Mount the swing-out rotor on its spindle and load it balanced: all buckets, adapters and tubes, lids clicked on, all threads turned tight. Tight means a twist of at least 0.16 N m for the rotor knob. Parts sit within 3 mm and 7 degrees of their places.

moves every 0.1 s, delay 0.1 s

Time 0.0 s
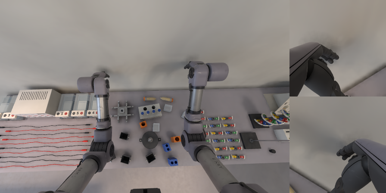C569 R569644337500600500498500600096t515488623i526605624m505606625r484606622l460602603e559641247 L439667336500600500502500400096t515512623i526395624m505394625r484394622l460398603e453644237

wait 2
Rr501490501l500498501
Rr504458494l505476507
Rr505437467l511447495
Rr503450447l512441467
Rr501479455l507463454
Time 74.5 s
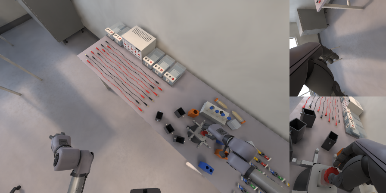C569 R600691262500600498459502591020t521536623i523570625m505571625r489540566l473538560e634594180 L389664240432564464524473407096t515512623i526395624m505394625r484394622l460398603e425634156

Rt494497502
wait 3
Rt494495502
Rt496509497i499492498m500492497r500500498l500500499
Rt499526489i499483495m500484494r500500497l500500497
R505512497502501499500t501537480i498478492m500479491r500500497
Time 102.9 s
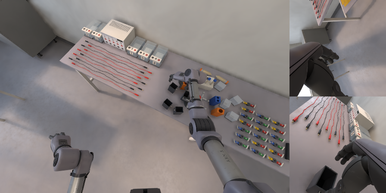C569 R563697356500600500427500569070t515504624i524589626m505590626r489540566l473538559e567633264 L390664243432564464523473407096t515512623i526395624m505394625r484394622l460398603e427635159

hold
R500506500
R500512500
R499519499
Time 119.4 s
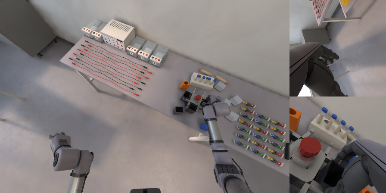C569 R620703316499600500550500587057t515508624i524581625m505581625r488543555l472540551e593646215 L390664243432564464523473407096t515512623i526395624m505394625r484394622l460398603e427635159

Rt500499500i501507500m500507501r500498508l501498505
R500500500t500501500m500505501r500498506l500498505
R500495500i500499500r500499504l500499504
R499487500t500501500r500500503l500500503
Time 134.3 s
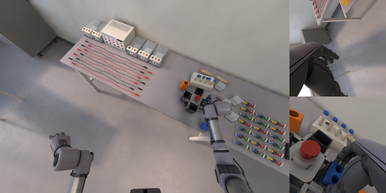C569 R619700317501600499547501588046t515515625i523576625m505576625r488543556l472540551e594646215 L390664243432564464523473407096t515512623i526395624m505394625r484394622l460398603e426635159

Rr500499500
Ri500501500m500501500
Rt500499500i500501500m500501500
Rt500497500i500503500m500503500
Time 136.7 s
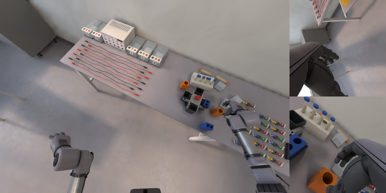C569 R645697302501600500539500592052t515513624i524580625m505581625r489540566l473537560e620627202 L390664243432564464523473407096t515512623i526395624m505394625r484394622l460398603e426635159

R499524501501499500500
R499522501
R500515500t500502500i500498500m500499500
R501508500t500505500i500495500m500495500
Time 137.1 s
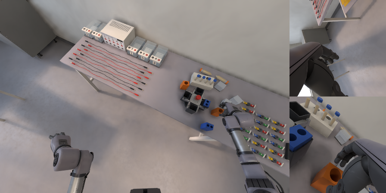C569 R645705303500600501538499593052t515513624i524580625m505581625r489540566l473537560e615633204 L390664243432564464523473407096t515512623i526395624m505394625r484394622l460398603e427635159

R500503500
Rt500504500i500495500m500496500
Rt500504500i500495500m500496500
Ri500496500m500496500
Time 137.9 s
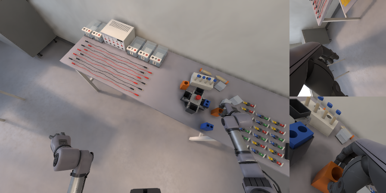C569 R645707303500600501538499593037t515520624i523573625m505572625r489540566l473537560e613634205 L390664243432564464523473407096t515512623i526395624m505394625r484394622l460398603e427635159

Rt501510498i499494499m500496499r500500497l500500498
Rt501518496i499491498m500494498
R500499500t501518496m500493497r500500497l500500497
R500492500t501518496i499491498m500492497r500500497
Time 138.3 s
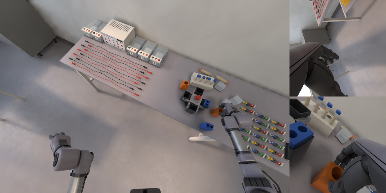C569 R645707303500600501538499593034t515522624i523571625m505571625r489540564l473537558e613634205 L390664243432564464523473407096t515512623i526395624m505394625r484394622l460398603e427635159

R500482500t502517496r500500497l500500498
R500465500r500500497l500500498
R497451500m500492498r500500497l500500498
R486442502500501500500
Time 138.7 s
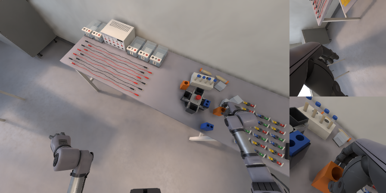C569 R645697303501600501538499593034t515522624i523571625m505571625r489540560l473537555e618629203 L390664243432564464523473407096t515512623i526395624m505394625r484394622l460398603e427635159

R473443503r500501497l500501498
R457453505500502501500
R446463506500503501500
R439473507500504501500r500501499l500501498
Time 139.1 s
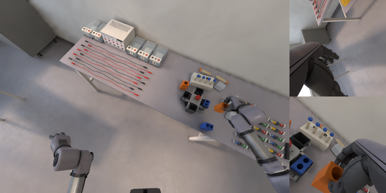C569 R632675304501600501540499592034t515522624i523571625m505571625r488541557l473538553e629616199 L391664243432564464523473407096t515512623i526395624m505394625r484394622l460398603e426635159

R437479507500503501500
R436484507500503501500
R438490507500503500500
R447510507
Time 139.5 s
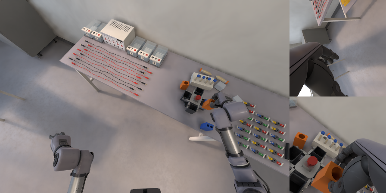C569 R606667307500600502545498589034t515522624i523571625m505571625r488542556l472539551e607638204 L390664243431563464523473407096t515512623i526395624m505394625r484394622l460398603e427635159

R461529505499502500500
R480533502
R493524501
R500512500
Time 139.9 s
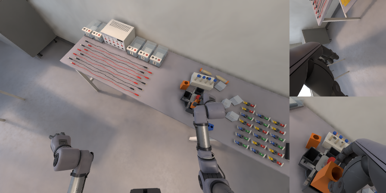C569 R593677309500600501547499588034t515522624i523571625m505571625r488542556l472539551e576651208 L390664243431563464523473407096t515512623i526395624m505394625r484394622l460398603e427635159

hold
R499501500
hold
hold
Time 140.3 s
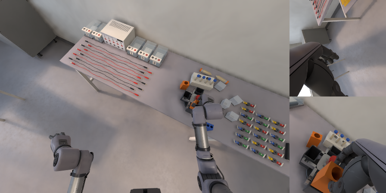C569 R593679308500600501547499588034t515522624i523571625m505571625r488542556l472539551e575651208 L390664243432564464523473407096t515512623i526395624m505394625r484394622l460398603e427635159

R501503500
R502507500501501500500
R501511500
R500515500
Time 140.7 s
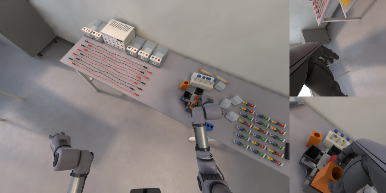C569 R593681309500600502548498588034t515522624i523571625m505571625r488542556l472539551e575651207 L390664243432564464523473407096t515512623i526395624m505394625r484394622l460398603e427635159

R500524500
R500532500
R500534500
R500531500
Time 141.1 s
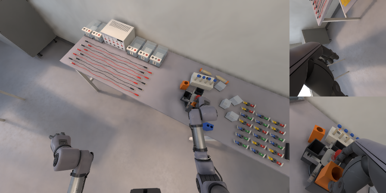C569 R593692309500600502548499588034t515522624i523571625m505571625r488542556l472539551e573652206 L390664243432564464523473407096t515512623i526395624m505394625r484394622l460398603e427635159

R500522500
R500515500
R500507500
R500502500
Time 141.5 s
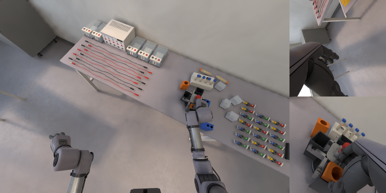C569 R593700309500600502548498588034t515522624i523571625m505571625r488542556l472539551e572652205 L390664243432564464523473407096t515512623i526395624m505394625r484394622l460398603e427635159

hold
hold
Rt501509499i500495500m500496499
Rt500501500i500499500m500499500
Rt500499500i500501500m500501500
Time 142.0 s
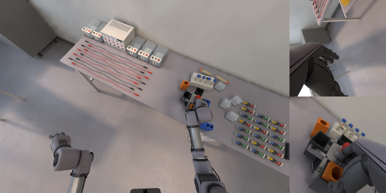C569 R593700309500600502548498588034t515521624i523571626m505571625r488542556l472539551e572652205 L390664243432564464523473407096t515512623i526395624m505394625r484394622l460398603e427635159

hold
Rt500499500i500501500m500502500
Ri500501500
Rt500497500i500504500m500504500
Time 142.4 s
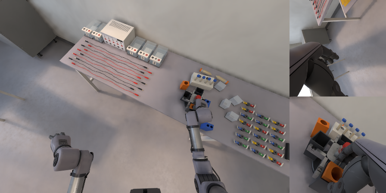C569 R593700309500600502548498588038t514519624i523573626m505573625r488542556l472539551e572652205 L390664243432564464523473407096t515512623i526395624m505394625r484394622l460398603e427635159

Rt500497500m500504500
Rm500502500
R500500500r500499504l500499503
R500497500r500498506l500499505
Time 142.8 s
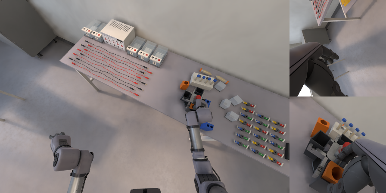C569 R593701309500600502548498588044t514517624i523576626m505577625r488542556l472539551e572652205 L390664243432564464523473407096t515512623i526395624m505394625r484394622l460398603e427635159

R500491500t501500500r500499507l500498505
R500480500r500499506l500499505
R500469500m500501500
R500467500r500500502
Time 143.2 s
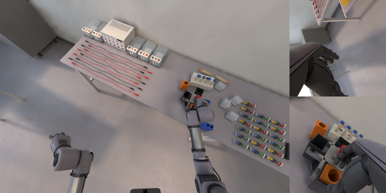C569 R593695309500600502548498588045t515517624i523576626m505576625r489540565l473537558e572652205 L390664243432564464523473407096t515512623i526395624m505394625r484394622l460398603e427635159

R500475501
R500485501
hold
hold
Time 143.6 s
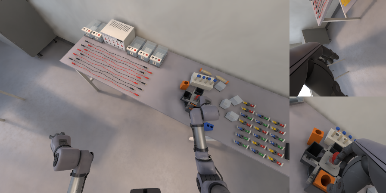C569 R593686309500600502548498588045t515517624i523576626m505577625r489540566l473537559e574652206 L390664243432564464523473407096t515512623i526395624m505394625r484394622l460398603e426635159

hold
R500500500 B502496500
B508485501
B515470502
R504498502500500499500 B521459502
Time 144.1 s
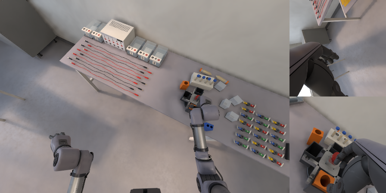C569 R593686309500600502548498588045t515517624i523576626m505577625r489540566l473537559e575652207 L391664243431563464523473407096t515512623i526395624m505394625r484394622l460398603e428635159

B523455502
B521458502
B516469502
B508484501
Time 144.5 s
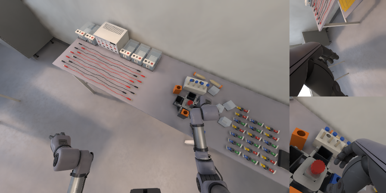C569 R592684313501600502547498588045t515517624i523576626m505577625r489540566l473537559e574651210 L390663245432564464524473407096t515512623i526395624m505394625r484394622l460398603e427634161

hold
hold
hold
hold
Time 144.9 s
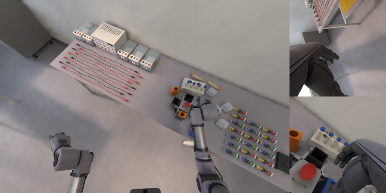C569 R588686310501600502547498588045t515517624i523576626m505577625r489540566l473537559e570652207 L386665242432564464524473407096t515512623i526395624m505394625r484394622l460398603e423636159

hold
hold
R500494498
R500489494t500498500i500502500m500501500
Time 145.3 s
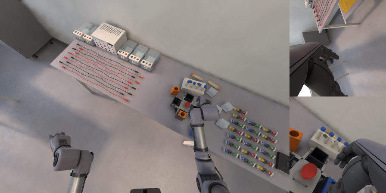C569 R591684306501600502547498588045t515517624i523576626m505577625r489540566l473537559e573650204 L389662238432564464524473407096t515512623i526395624m505394625r484394622l460398603e426633155

R502493479500499500500t500496500i500504500m500504500
R503503463499498500500
R503512449499497500500
R504516444i500501500
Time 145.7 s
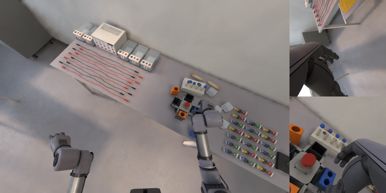C569 R592682296501600501545498589052t515513624i523580626m505581625r489540566l473537559e576649196 L389663238432564464524473407096t515512623i526395624m505394625r484394622l460398603e426633155

R504518441499497501500
R504517444499497501500
R504516448499497500500
R503515453500498500500
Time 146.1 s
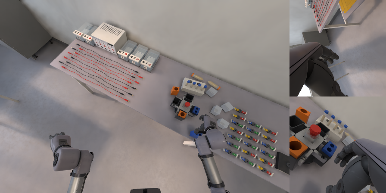C569 R594689272501600500542499591053t515513624i524581626m505581625r489540566l473537559e584639171 L389663238432564464524473407096t515512623i526395624m505394625r484394622l460398603e426633155

R502512465
R501507479500499501500
R501503492
hold
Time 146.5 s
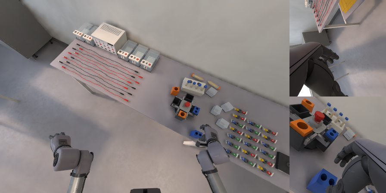C569 R594693260500600501540499592053t515513624i524581626m505581625r489540566l473537559e588629157 L389662239432564464524473407096t515512623i526395624m505394625r484394622l460398603e426633155

R500500500
hold
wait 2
R500506500
R500512500
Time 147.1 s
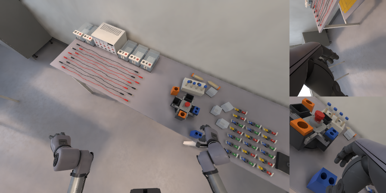C569 R594694259500600500540500592053t515513624i524581626m505581625r489540566l473537559e589628157 L389663238432564464524473407096t515512623i526395624m505394625r484394622l460398603e426633155

R500520500
R500524500
R500522500
R500515500t500502500i500498500m500499500
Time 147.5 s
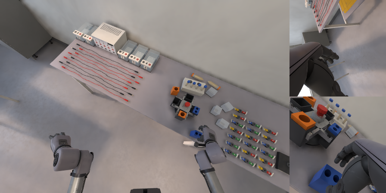C569 R595701259500600500540500592053t515513624i524581626m505581625r489540566l473537559e585631158 L389663238432564464524473407096t515512623i526395624m505394625r484394622l460398603e426633155

R500508501t500505500i500495500m500495500
Rt500505500
Rt500505500i500495500m500495500
R500500499499500499500t500504500i499494500m500495500
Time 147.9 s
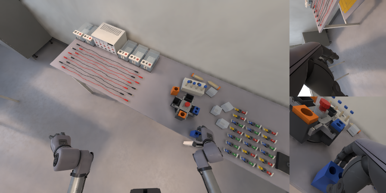C569 R594705260500600500540500592045t515516624i523577626m505577625r489540566l473537559e583632159 L389662238432564464524473407096t515512623i526395624m505394625r484394622l460398603e426633155

Rt500504500i499494500m500495500
R500500500500500500500t500504500i499494500m500495500
Rt500499500i500499500m500495500
Rt500501500i500498500m500499500
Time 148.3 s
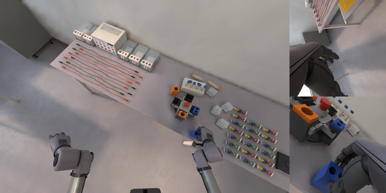C569 R594705259501600500540500592036t515520625i523571626m505572625r489540566l473537559e583633159 L389662238432564464524473407096t515512623i526395624m505394625r484394622l460398603e426633155

Rt501509499i500495499m500498499r500500499l500500499
Rt501517497i499492498m500496498r500500497l500500498
Rt501519496i499491498m500493498l500500497
R500498500m500493498r500500497
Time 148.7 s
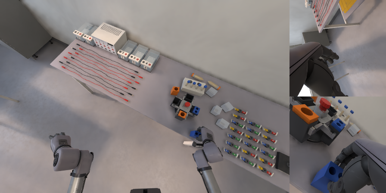C569 R594705259501600500540500592034t515521625i523570626m505571625r489540564l473537558e583632159 L389663238432564464524473407096t515512623i526395624m505394625r484394622l460398603e426633155

R500492500t502518496i499489498m500492498r500500497l500500498
R500483501i499489497l500500498
R499468503500499500500r500500497l500500498
R497455507500496500500
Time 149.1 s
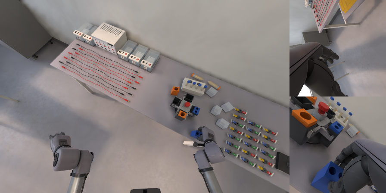C569 R594700259500600500540500592034t515521624i522570626m505570625r489540560l473537555e584631158 L389662238432564464524473407096t515512623i526395624m505394625r484394622l460398603e426633155

R492448516500489500500r500501497l500501498
R486448526500481500500
R479455539500473500500
R474464546500467500500r500501499l500501499
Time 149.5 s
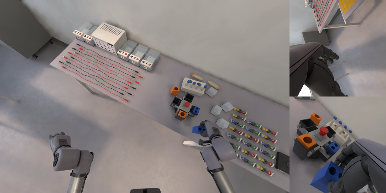C569 R590680267501600500521500598034t515521624i522570625m505570625r488541557l473538553e596628161 L389662238432564464524473407096t515512623i526395624m505394625r484394622l460398603e426633155

R472471551500464500500
R471473552500463500500
R471474553500463500500r500501499l500501499
R471475553499463501500
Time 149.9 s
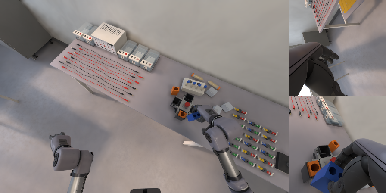C569 R579668288501600500471500596034t515521624i522570625m505570625r488542556l472539552e602636183 L389662238432564464524473407096t515512623i526395624m505394625r484394622l460398603e426633155

R472476553499463501500
R472478552500463501500
R473495548500466501500
R475514544500469500500
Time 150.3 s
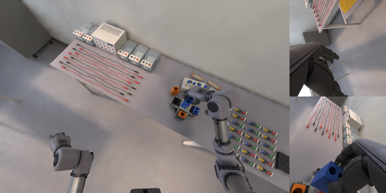C569 R567659309501600500426501568034t515521624i522570625m505570625r488543556l472540551e593644217 L389663238432564464524473407096t515512623i526395624m505394625r484394622l460398603e426633155

R483534528500479500500
R492544513501490500500
R499539502501497500500
R500526499
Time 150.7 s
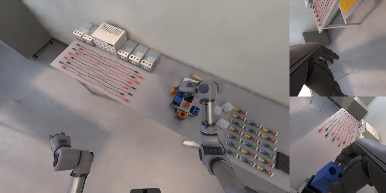C569 R561673319500600500412500547034t515521624i522570625m505570625r488543556l472540551e578645233 L389663238432564464524473407096t515512623i526395624m505394625r484394622l460398603e426633154

R501511500
R501504500
hold
hold
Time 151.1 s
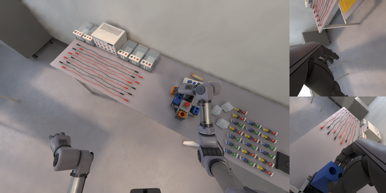C569 R561678319500600501411500546034t515521624i522570625m505570625r488543556l472540551e577645232 L389663238432564464524473407096t515512623i526395624m505394625r484394622l460398603e426633155

R500503500501502499500
R501507499502502499500
R500511499
R500515499
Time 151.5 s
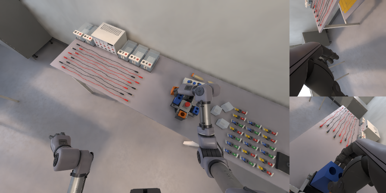C569 R561679319501600502412500548034t515521624i522570625m505570625r488543556l472540551e577646231 L389662238432564464524473407096t515512623i526395624m505394625r484394622l460398603e426633155

R500524500
R500532500
R500534500
R500530500
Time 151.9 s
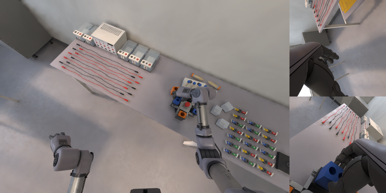C569 R561690319501600502412500548034t515521624i523570625m505570625r488543556l472540551e575647229 L389662238432564464524473407096t515512623i526395624m505394625r484394622l460398603e426633155

R500522500
R500515500
R500507500
hold
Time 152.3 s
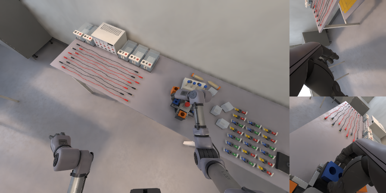C569 R561699319501600502412500548034t515521624i523570625m505570625r488543556l472540551e573647229 L389662239432564464524473407096t515512623i526395624m505394625r484394622l460398603e426633155

hold
Rt502514497i499492498m500494498
Rt501505499i500497499m500498499
Rt500499500i500501500m500501500
hold
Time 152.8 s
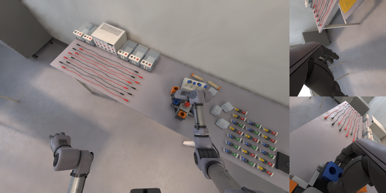C569 R561699319501600503412500548034t515520624i523570625m505570625r488543556l472540551e573647229 L389663239432564464524473407096t515512623i526395624m505394625r484394622l460398603e426633155

Ri500501500
Rt500499500i500501500m500501501
Rt500497500i500503500m500504501
Rt500495500i501506500m500506501r500499503l500499502
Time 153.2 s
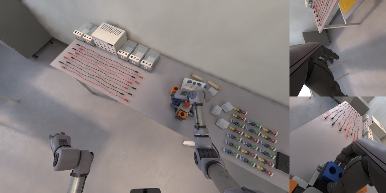C569 R561699319501600503412500548038t515519625i523572626m505571625r488543556l472540551e573647229 L389663239432564464524473407096t515512623i526395624m505394625r484394622l460398603e426633155

Rt500497500i501506500m500506500r500499505l500499504
Rt500499500i500503500m500503500r500499505l500499504
R500498500t500501500m500500499r500499506l500499505
R500491501500501500500i500499500m500499500r500499505l500499504
